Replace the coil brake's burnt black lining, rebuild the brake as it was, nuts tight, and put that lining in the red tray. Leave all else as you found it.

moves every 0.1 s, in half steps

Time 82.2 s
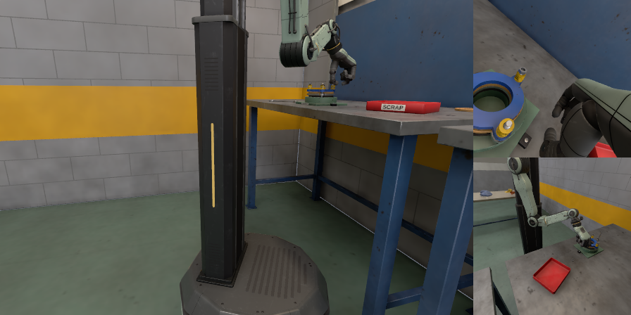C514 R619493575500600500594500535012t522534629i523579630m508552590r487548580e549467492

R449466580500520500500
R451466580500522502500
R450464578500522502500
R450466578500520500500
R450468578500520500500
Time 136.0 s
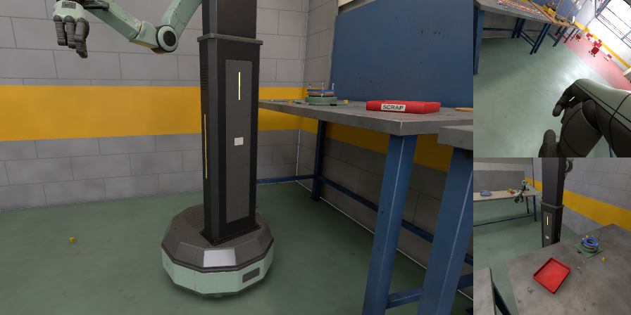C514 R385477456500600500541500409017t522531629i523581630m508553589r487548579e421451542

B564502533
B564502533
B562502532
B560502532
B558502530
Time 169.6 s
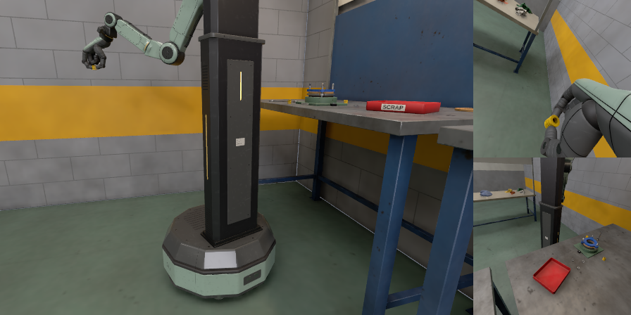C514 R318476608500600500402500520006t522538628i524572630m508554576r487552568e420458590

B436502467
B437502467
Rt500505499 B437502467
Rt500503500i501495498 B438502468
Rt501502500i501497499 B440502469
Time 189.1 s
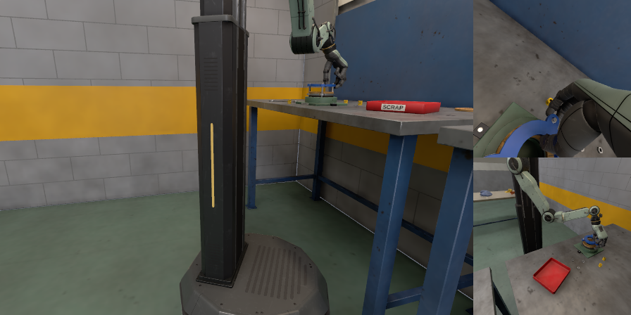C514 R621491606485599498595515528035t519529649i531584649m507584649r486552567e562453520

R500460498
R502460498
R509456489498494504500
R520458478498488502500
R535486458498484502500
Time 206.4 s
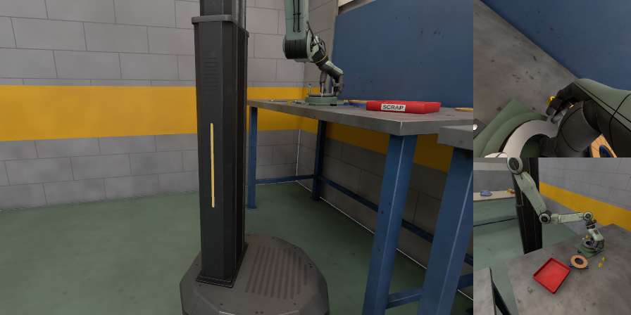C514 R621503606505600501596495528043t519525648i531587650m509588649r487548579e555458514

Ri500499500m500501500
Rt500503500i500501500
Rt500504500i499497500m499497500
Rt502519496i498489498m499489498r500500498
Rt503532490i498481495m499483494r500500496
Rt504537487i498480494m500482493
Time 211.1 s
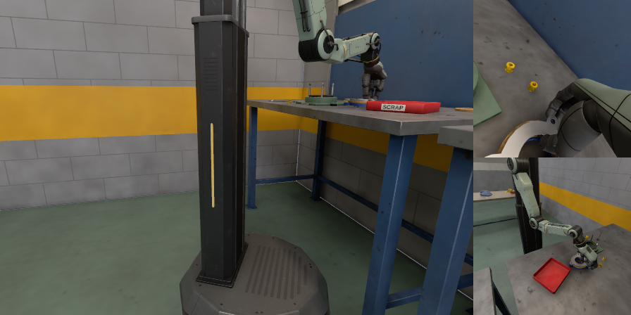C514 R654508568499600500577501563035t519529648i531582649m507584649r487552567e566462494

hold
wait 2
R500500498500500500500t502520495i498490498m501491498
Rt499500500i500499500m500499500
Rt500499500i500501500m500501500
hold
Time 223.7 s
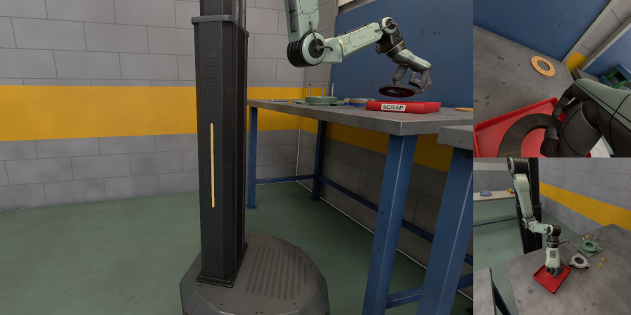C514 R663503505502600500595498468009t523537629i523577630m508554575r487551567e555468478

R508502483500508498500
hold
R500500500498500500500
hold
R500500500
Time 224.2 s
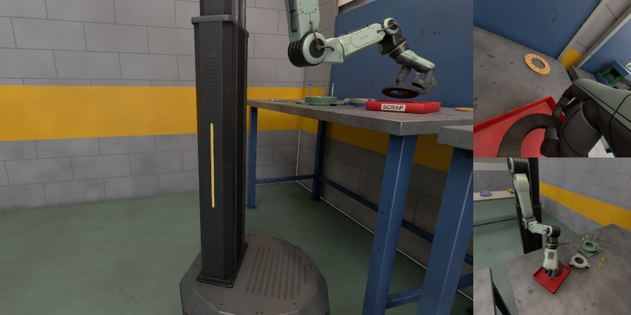C514 R664504503502600499594497465009t523537629i523577630m508554575r487551567e555468478

R494510501
R488522501
R490530501
R496532500
R498534500
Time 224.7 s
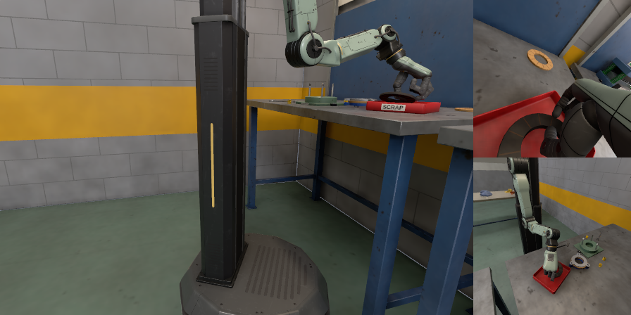C514 R662510503502600499594497465009t523537629i523577630m508554575r487551567e553468477

R500532500
R500524500
R500516498
R498514498
R500512500
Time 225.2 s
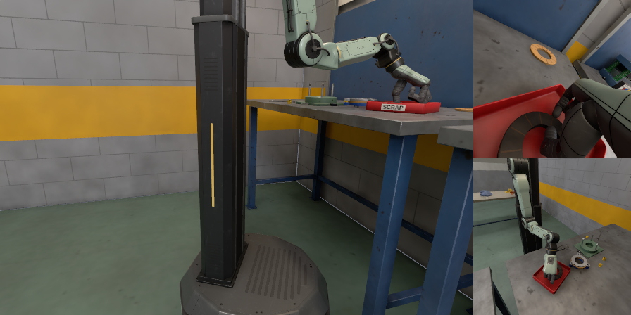C514 R662516503502600499594497465009t523537629i523577630m508554575r487551567e552468477

R500508500
hold
hold
R500504500t500509496i502491496
Rt500503499i501497499
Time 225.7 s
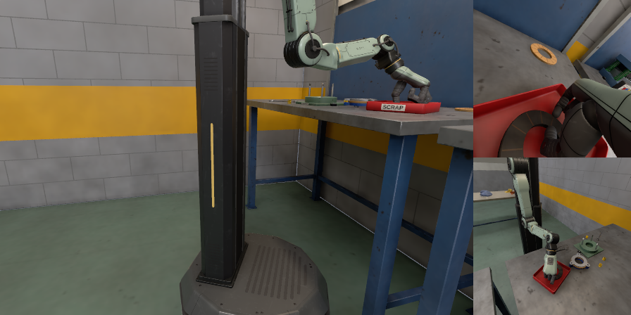C514 R662517503503600499594497465009t523537629i523577630m508554575r487551567e551468477

Rt500499500i500501500
hold
Rt500500499
Rt500500499i499501501
R500500500t500497500i499503501
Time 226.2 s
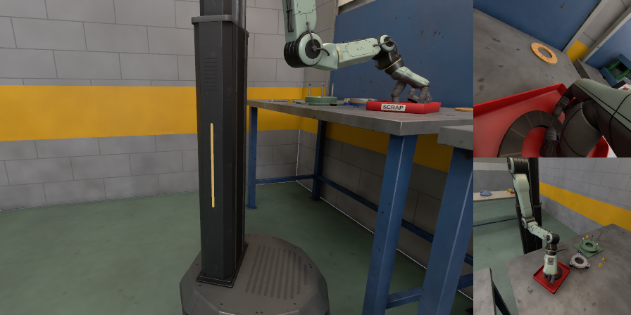C514 R662518503502600499594497465012t523535629i523579630m508554575r487551567e552468477

Rt500492501i499508501m500499504r500499504
Rt500490502i499510500m500498508r500499506
Ri500505500m500499510r500499507
Rt500495500i500501500m500500508r500499507
Rt500497499m500500506r500499506
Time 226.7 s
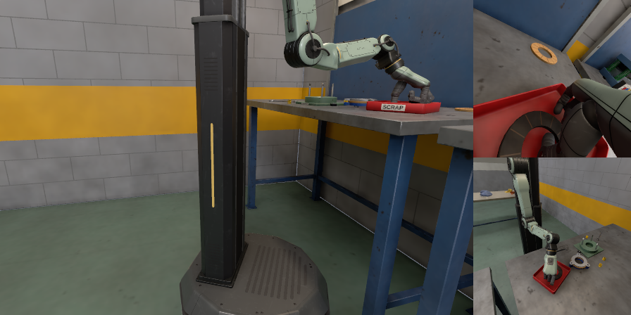C514 R662517503502600499594498465026t523525629i523587630m508552587r487549576e552468477

R500498500r500499504
R500484500t499499499r500499502
R500466500t500501500
R500450500t500502500r500500501
R504442502500498500500m500500501
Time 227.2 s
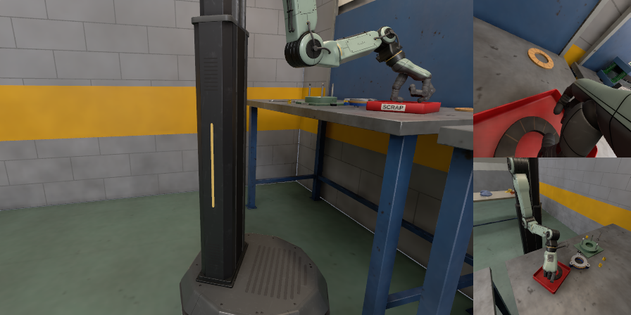C514 R662509503502600499594497465025t522525629i522587630m508552589r487549579e552468477

R529446505500496502500
R555460510500492504500
R580486517500492504500
R597510521502492502500
R603518521502492502500
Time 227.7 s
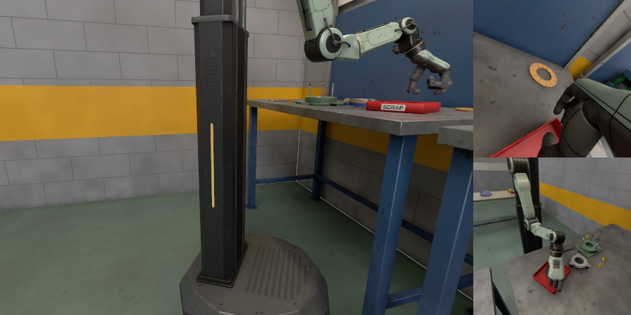C514 R682504507499600500596501472024t522526629i522587630m508552590r487549580e569463482

R601518521500492500500
R595516519500492500500
R589516518502492500500
R578516517502494500500
R570516516500494498500
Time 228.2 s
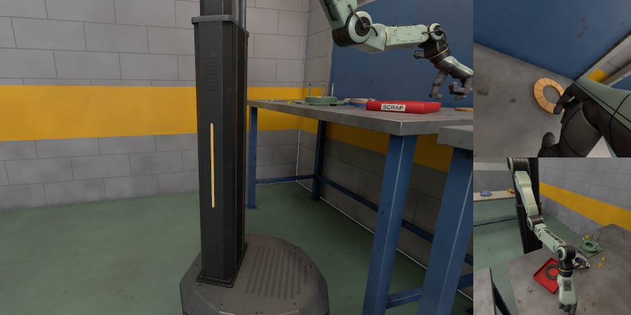C514 R706508513497600500598503479024t522526629i522587630m508552590r487549580e593450488

R558518512500494498500
R535526506
R516526502502498498500
R504516502
hold
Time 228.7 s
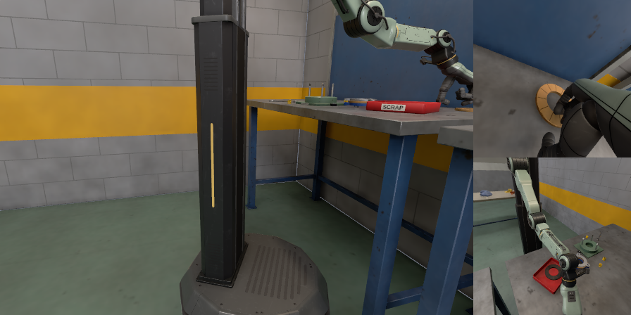C514 R713513514498600500598502482024t522526629i522587630m508552590r487549580e603442490

hold
hold
hold
R507500495500494500500
R513500490500488500500
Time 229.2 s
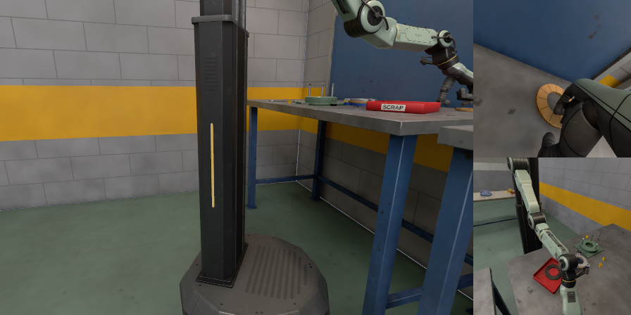C514 R714513513498600500599502485024t522526629i522587630m508552590r487549580e603442490

R519498488500484500500
R523500487500482500500
R523498487500484500500
R515500490500488500500
R509498495502492500500
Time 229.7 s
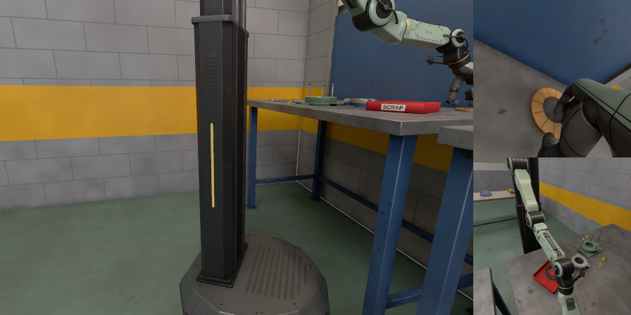C514 R719514511497600500600503499024t522526629i522587630m508552590r487549580e608437487

hold
hold
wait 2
R498502500
R498502500
hold
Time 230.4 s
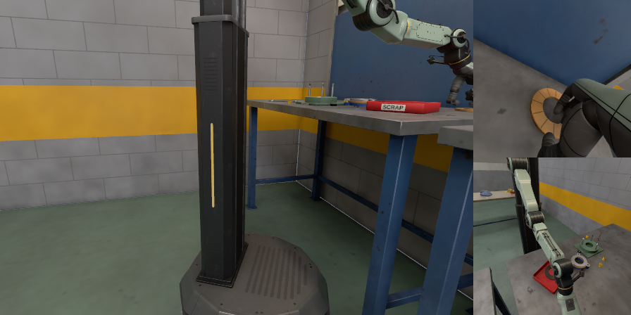C514 R719514511498600500600502500024t522526629i522587630m508552590r487549580e609437487

hold
R500510500
R500518500
R500518500
R502514500
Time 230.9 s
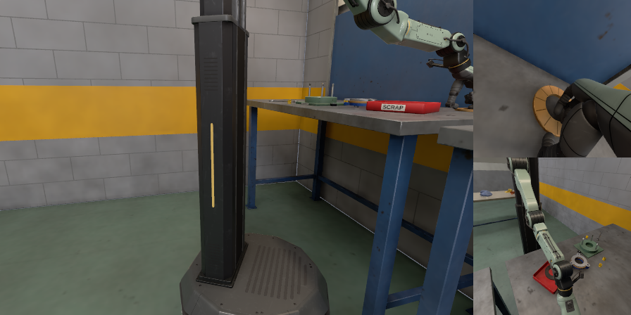C514 R719517511497600500600503500024t522526629i522587630m508552590r487549580e610436487

R502512500
R500512500
hold
hold
Rt500502500i500499501
Rt500505500i500496501
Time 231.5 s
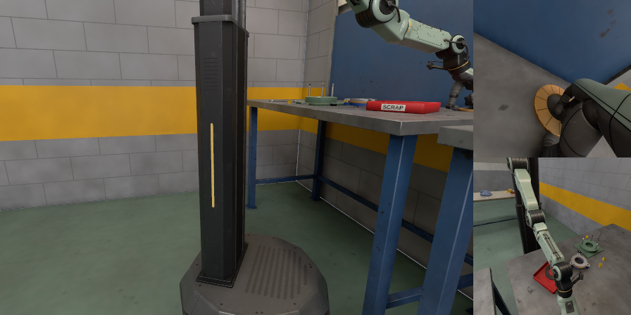C514 R720518511498600501600502500024t522526629i522586630m508552590r487549580e611435487

hold
Rt500504500i501496501
Ri501496501
Rt500497500i501496501
Ri500495500
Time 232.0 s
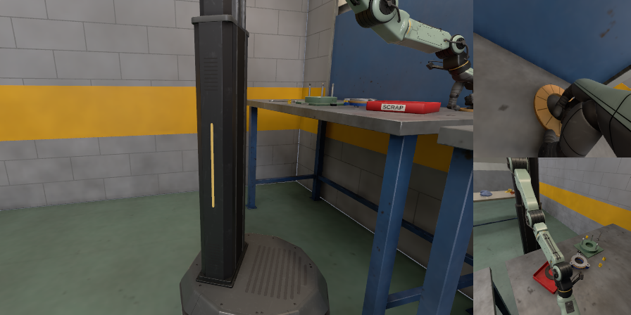C514 R720518511498600501600502500016t522531629i524579630m508552590r487549580e611435487

Ri500495500
Ri500496500
Ri501496501
Rt500502500i500499500
Rt500507498i500496498m500500497r500500498
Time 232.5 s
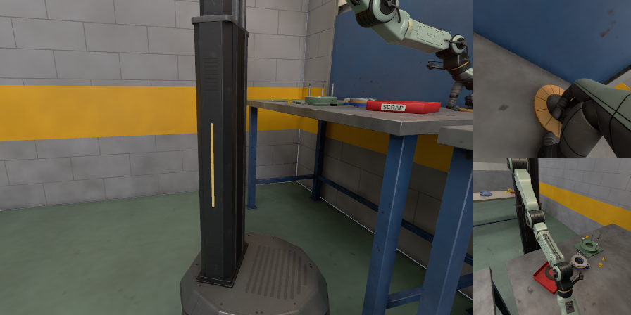C514 R720519511498600501600502500016t522528629i524573630m508552590r487549580e611435487

Rt500511497i501492496m500499496r500500496
Rt501513496i502489495
Rm500500496r500500496
R498498500t501513495i503485494m500500496r500500497
R498494500498500498500m500500496r500500497
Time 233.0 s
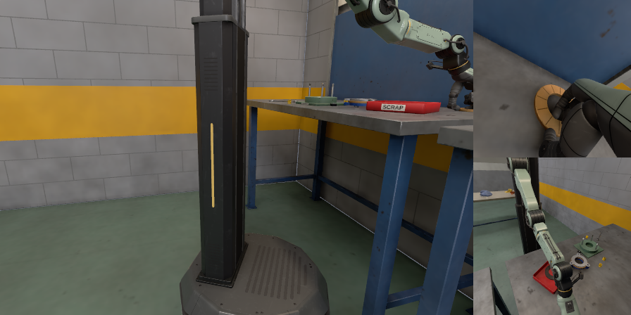C514 R719518511498600500600502500010t523534629i524574630m508552584r487549574e610435487

R500488500m500500496r500501497
R500484500500500498500
R500482500502500498500i502485492m500500496r500501497
R500486498502500498500
R500490498500500498500i502485491m500501497r500501497
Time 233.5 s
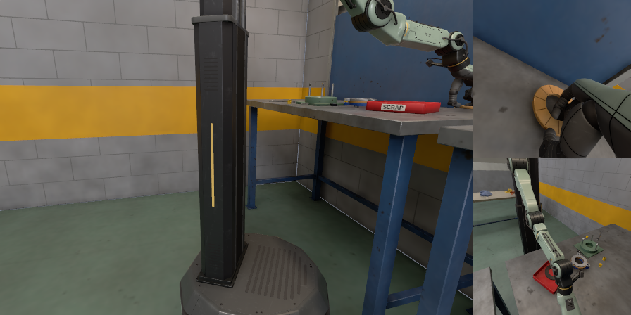C514 R719515511500600500600500500010t523534630i525574631m508552578r487550570e608438487

R500496500
hold
Rm500502499r500501499
hold
hold
R502498500
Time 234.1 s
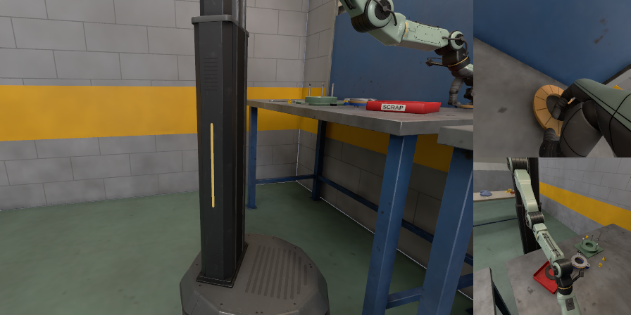C514 R719515511500600500600500500011t523534630i525574631m508554575r487552567e607438487

R502496500
hold
hold
R498488498
R496472500
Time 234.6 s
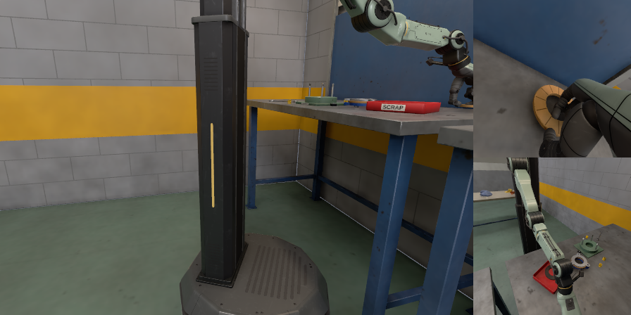C514 R719514510500600500600500500011t523534630i525574631m508554575r487552567e607439487

R489460507500498498500
R476456517
R455462533500496500500
R437472547500494500500
R422482557500494500500
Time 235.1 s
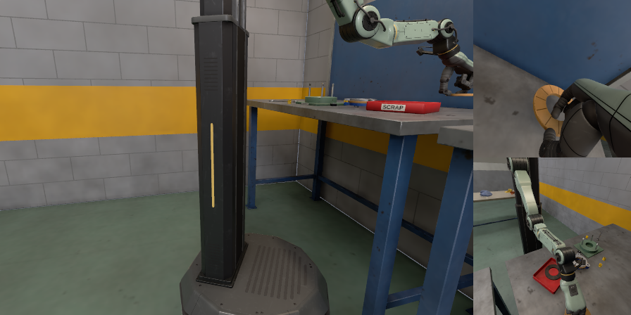C514 R710503517501600500600499503011t523534630i525574631m508554575r487552567e597448488

R416484560500494502500
R414482560
R416482560502496502500
R416484562502494502500
R416484562500494502500
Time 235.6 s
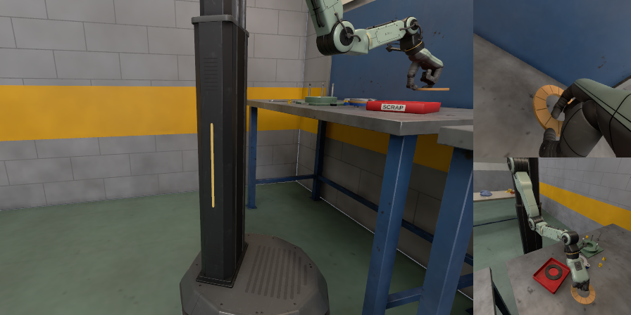C514 R687498534501600501600499507011t523534630i525574631m508554575r487552567e580457491

R414484562500494502500
R414484562500494500500
R416484562500494502500
R416484562500494502500
R416484562500494502500
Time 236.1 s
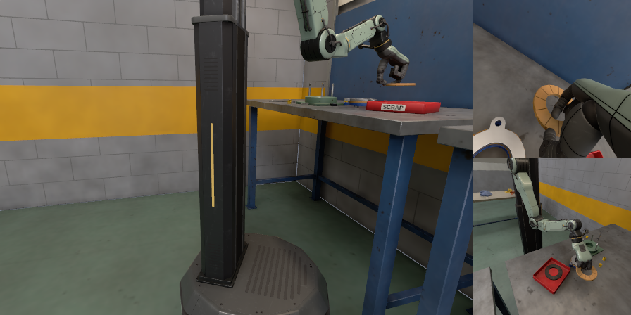C514 R663494551501600501599499513011t523534630i525574631m508554575r487552567e567462493

R416484562502494502500
R416484562502494502500
R414482562
R414482562500494500500
R416484560500494500500
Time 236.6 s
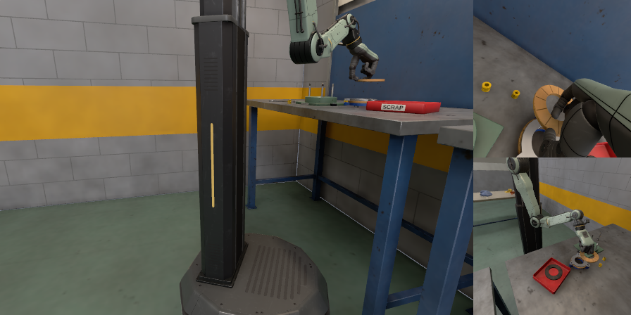C514 R639489568501600502598499518011t523534630i525574631m508554575r487552567e558464496

R416484560500494502500
R418482562500494502500
R416482562500494502500
R416482562502494502500
R418482560502494502500
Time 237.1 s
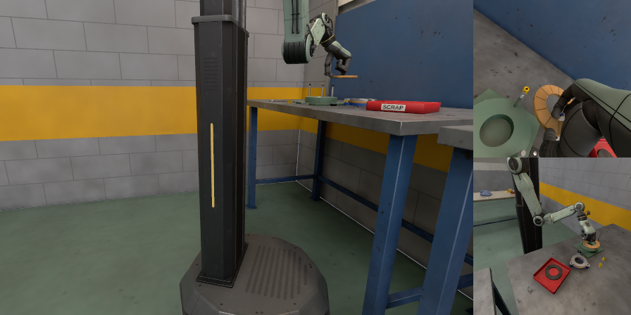C514 R616485585500600502597500523011t523534630i525574631m508554575r487552567e552463502

R420484557
R427492553500496500500
R440504543500494500500
R461520529500494502500
R481532514502496502500
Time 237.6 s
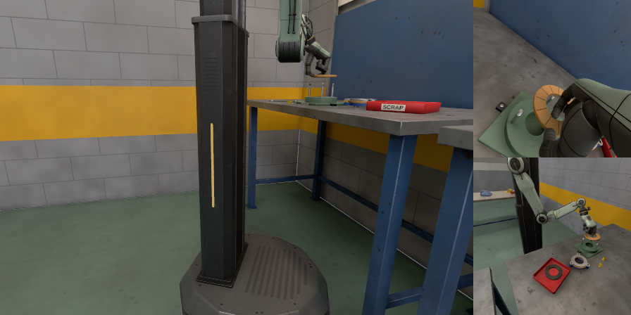C514 R598485598500600502596500527011t523534630i525574631m508554575r487552567e547462508

R494532503
R500522498
R500510500
R500502500
hold
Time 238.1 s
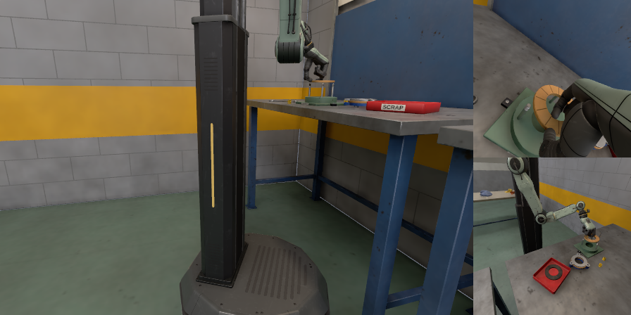C514 R597490598499600503596500528011t523534630i525574631m508554575r487552567e547463506

hold
R500500498
R500504498
R500506500
R500506500
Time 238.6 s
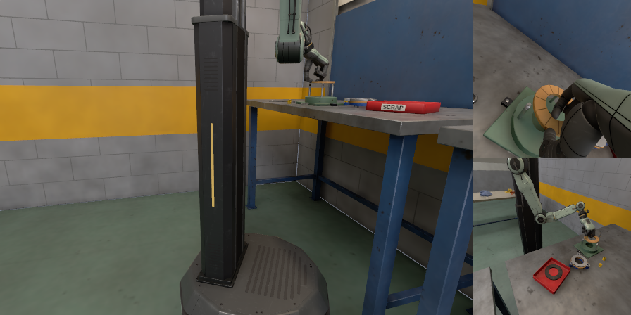C514 R597491598499600503596500528011t523534630i525574631m508554575r487552567e546463506

R500506500
R500506500
R500504500
R500504500
hold
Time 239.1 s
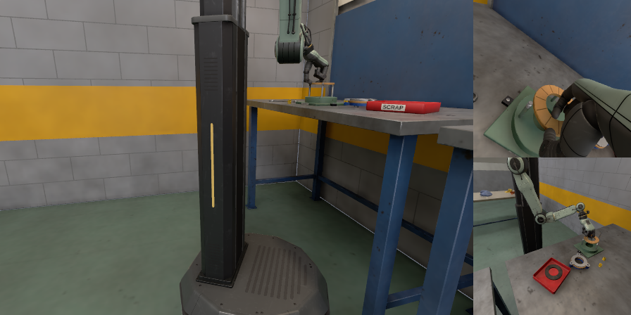C514 R597493598499600503596500528011t523534630i525574631m508554575r487552567e546463505

hold
hold
R500504500
R502510500
R502514498
R500516500
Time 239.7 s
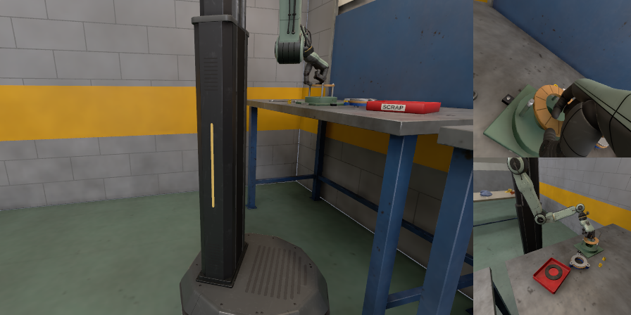C514 R597496598499600503596500528011t523534630i525574631m508554575r487552567e546463505

R500522500
R500528500
R500532500
R500534498
R500532498
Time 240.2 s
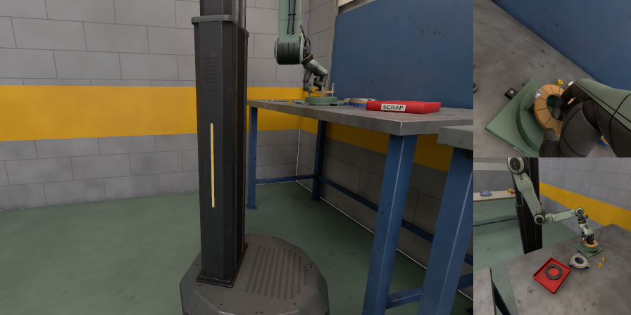C514 R597504598499600503596500528011t523534630i525574631m508554575r487552567e546464503

R500526498
R500518500
R500514500
hold
hold
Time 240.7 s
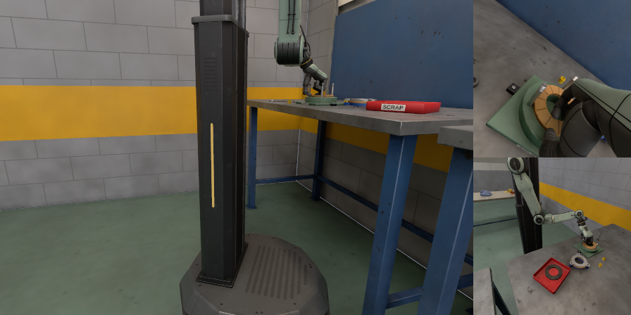C514 R597508598499600503596500528011t523534630i525574631m508554575r487552567e545464502

R500502500
hold
Rt501506497i501492496
Rt500500501i500499500
Rt500499500i500501500
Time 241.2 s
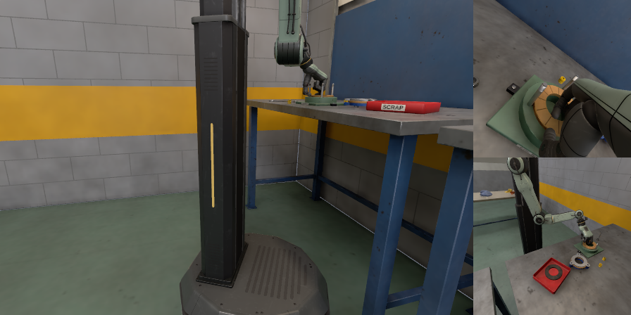C514 R597508598499600503596500528012t523534630i524575632m508554575r487552567e545464502

hold
Rt500498500i500501500
Rt500498500
Rt500494501i500505499m500500501r500500501
Rt499491501i498511499m500499506r500498505
Rt499491501i498509499m500499507r500497508
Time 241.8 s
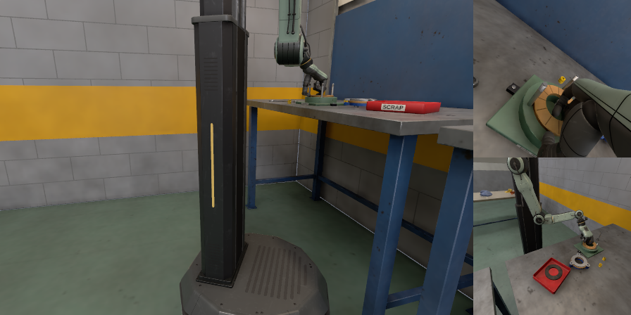C514 R597508598499600503596500528024t523526630i523584631m508554579r487550571e545464502

Rt499493499i498504500m500500507r500497508
Rt499496498m500500507r500499506
Rm500499506r500500504
Rt500503500m500499505r500500503
Rt501505500
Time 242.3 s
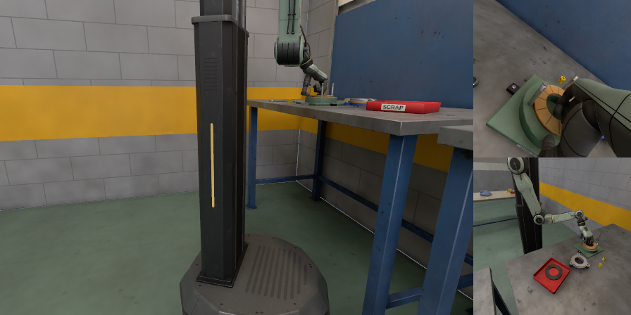C514 R597508598499600503596500528027t522523629i522585631m508552589r487548579e545464502

Rt501506500
hold
R500492500
R500480500
R500468500
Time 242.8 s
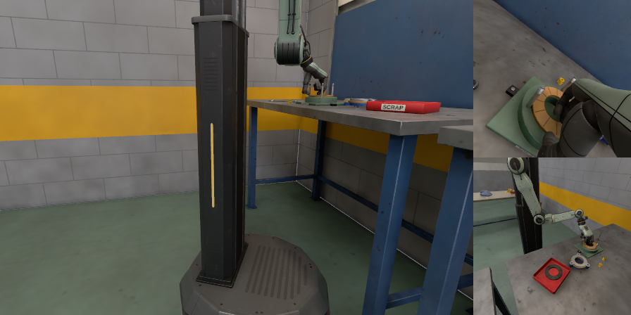C514 R597505598499600503596500528022t522527628i522585631m508552590r487548580e545464502

R500458500
R500448500
R500444500
R500446500
R500448500
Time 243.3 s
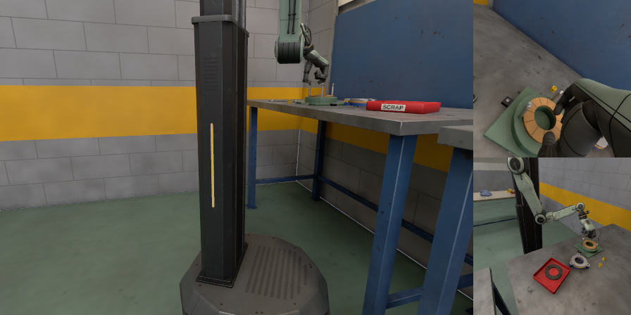C514 R597491598499600504596500528022t522527628i522585631m508552590r487548580e546463505

R500454500
R500464500
R500476500
hold
hold
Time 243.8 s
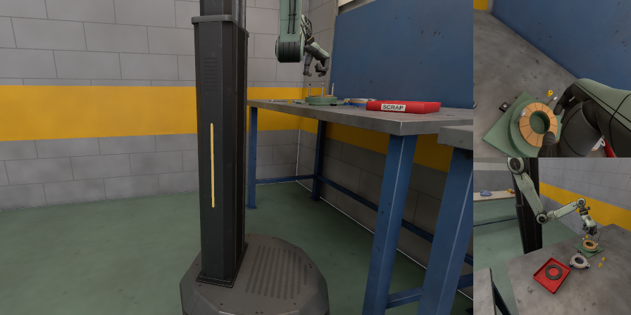C514 R597484598499600503596500528022t522527628i522585631m508552590r487548580e547462508

hold
Rt500500502i500501502m500500501
Rt500494510i500509512m499501514
Rt501479518i503524518m498516539
Rt499467517i503534515m499551555
Rt498469509i506528506m501567543
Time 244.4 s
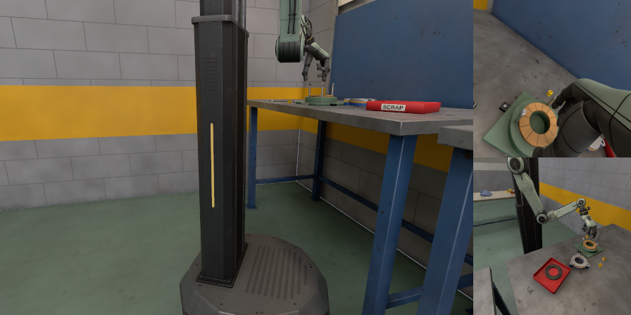C514 R597484598499600503596500528081t522500649i525618651m506584642r487548580e547462508

Rt497482501i507513500m502549518
Rt498492499i505504499m501528502
Rt499496499
hold
hold
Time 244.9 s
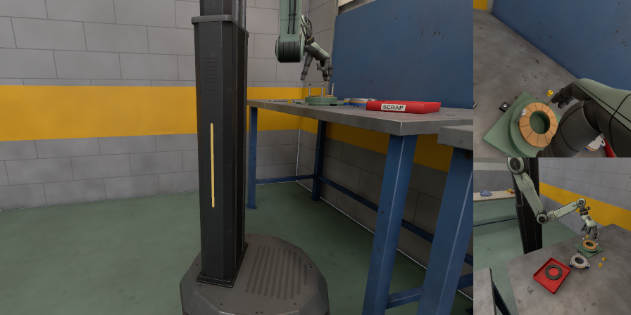C514 R597484598499600503596500528115t520487648i530625649m508625650r487548580e547462508

R502484498500498500500t500504501i500495501m500497500
R504468498500494500500t500508501i500491501m500493500
R513456492500490500500t500510501i500489501m500490500
R528454485500488498500t500511500i500490500m500490500
R551478472500484498500t499510500i500490500m500490500
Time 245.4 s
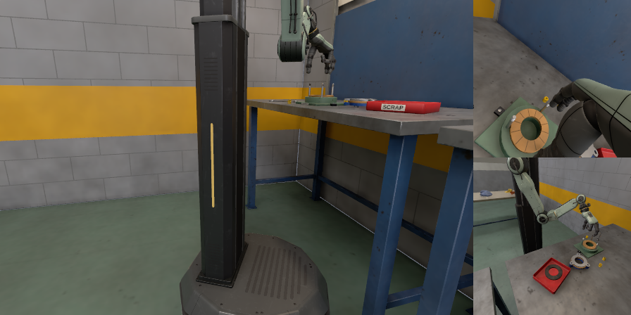C514 R602475596500600503593499536093t520500649i530611650m508614650r487548580e549461509

R570506462498484498500t499511500i500490500m500490500
R580528457500486498500t500511500i500490500m500489500
R580540457500486498500t500511500i500490500m500489500
R578544457500486498500t500510500i500490500m500489500
R576544457502488496500t500502500i500499500m500498500
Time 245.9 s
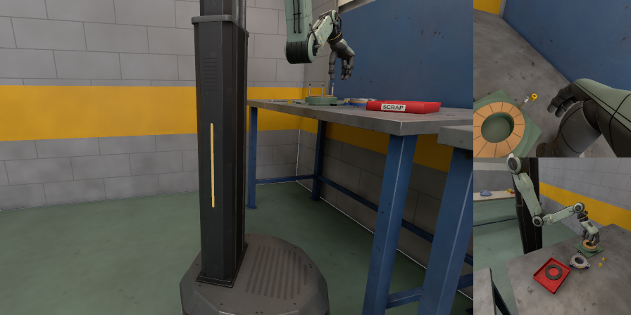C514 R624484584501600502587498549061t519516649i530595650m508597650r487548580e555463500

R576544457502488496500t501515499i500493499m500492499r500500498
R578544457500488496500t500499500i500498500m501497500r500501500
R578542459500488496500t500501500m501496500r500500501
R574542459502488498500t500497500r500500501
R564536465502490498500
